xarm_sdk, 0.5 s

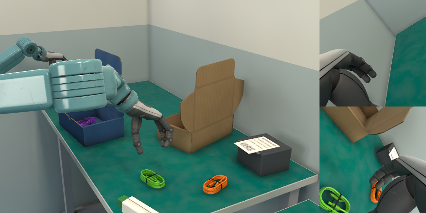R 559 -267 915, 0 -29 -96, 100 0 0, 61, tips 15 9 124, 21 85 125, 4 86 125. L 565 579 919, 28 11 -95, -84 -44 -30, 62, tips 15 -8 124, 21 -85 125, 4 -85 125. Base. Camera 105 -1059 1374, 48 80 -35, 86 -52 0
right.set_servo_cartesian([559.4, -267.4, 914.8, 179.8, 17.0, 90.0])
right.set_gripper_position(544)
right.move_thumb(14.7, 8.6, 124.2)
right.move_index(21.2, 84.6, 125.1)
right.move_middle(4.2, 85.6, 124.9)
left.set_servo_cartesian([565.3, 579.1, 919.2, -162.4, -1.6, -62.8])
left.set_gripper_position(552)
left.move_thumb(15.3, -8.0, 124.4)
left.move_index(21.2, -85.3, 125.3)
left.move_middle(4.3, -85.4, 124.8)
base.move(0.0, 0.0, 0.0)

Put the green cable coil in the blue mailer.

right.set_servo_cartesian([559.1, -267.4, 915.0, 179.9, 17.0, 90.1])
right.move_thumb(14.8, 8.2, 124.2)
right.move_index(21.1, 84.8, 125.1)
right.move_middle(4.2, 85.8, 124.9)
left.set_servo_cartesian([521.6, 568.1, 922.3, -179.6, 0.1, -71.8])
left.set_gripper_position(554)
left.move_thumb(15.4, -7.4, 124.4)
left.move_index(21.1, -86.1, 125.4)
left.move_middle(4.3, -85.6, 124.8)
base.move(0.0, -0.1, 0.0)
